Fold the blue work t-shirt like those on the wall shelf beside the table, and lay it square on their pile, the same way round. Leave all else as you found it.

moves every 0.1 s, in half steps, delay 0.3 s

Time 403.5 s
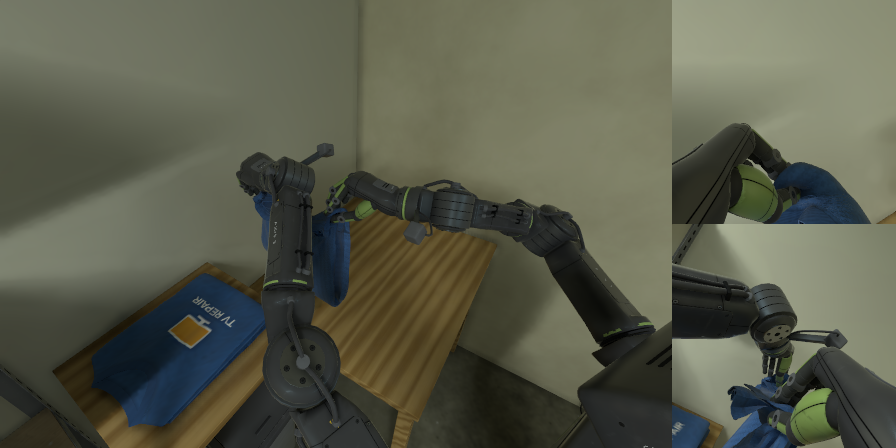C537 R493590383431568525445428543003t515534625i521551626m504552626r488549622l472549609e607608386 L453594416483583553567549444003t517466625i523448626m506449626r488452622l473452610e485596307

B530530515
B536538519
B539541521
B539540521
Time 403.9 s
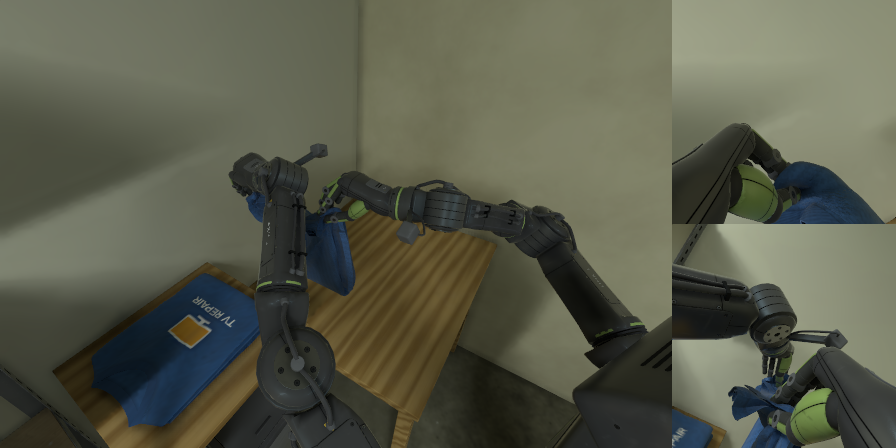C537 R489590384430567523445428542003t515534625i521551626m504552626r488549622l472549609e598608387 L448593416481583553567550445003t517466625i523448626m506449626r488452622l473452610e479596306

B535536518
B528528514
B518517509
hold
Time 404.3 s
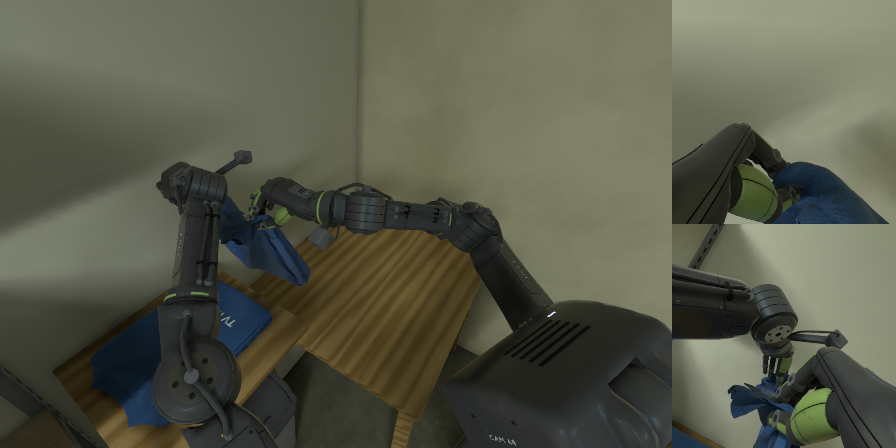C537 R452592380430569519441429538003t516534625i521551626m504552626r488549622l472549609e566607392 L409595410480583552571549450003t517466625i523448626m506449626r488452622l473452610e452596303

hold
hold
hold
hold
